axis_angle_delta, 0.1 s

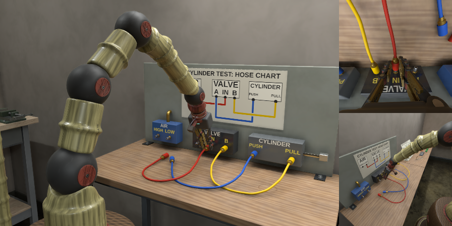R 702 -235 82, 43 -12 -89, 25 97 -1, 21. Base. Camera -592 -462 513, 93 29 -21, 30 -96 -1

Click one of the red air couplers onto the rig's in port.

position: 1.2 -0.3 0.0; gripper: 1.2
base: 0.0 0.0 0.0
